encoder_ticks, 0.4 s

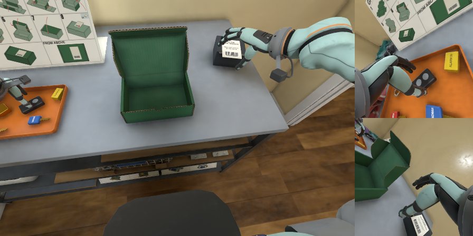R joints 40 85 -24 125 77 -38 35, 516 -219 1010, 37 27 -89, 72 52 46, 70, tips 12 -2 105, 18 81 106, 3 80 106. L joints 80 88 -89 102 71 -65 104, 547 444 864, 0 0 -100, -82 -57 0, 55, tips 13 -6 105, 18 -73 106, 3 -73 105. Torso joints 199. Base. Head -8 50. Camera 160 -10 1303, 49 -9 -86, -14 -99 3
2505,3017,1773,3475,2926,1619,2445,70,12,-2,105,18,81,106,3,80,106,2964,3053,1031,3212,2855,1313,3233,55,13,-6,105,18,-73,106,3,-73,105,199,0,0,2048,1957,2612

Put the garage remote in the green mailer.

2504,3017,1772,3475,2926,1619,2444,70,12,-1,105,18,81,106,3,80,106,2933,3031,1028,3196,2813,1338,3255,55,13,-6,105,18,-73,106,3,-73,105,199,0,0,2048,1958,2612
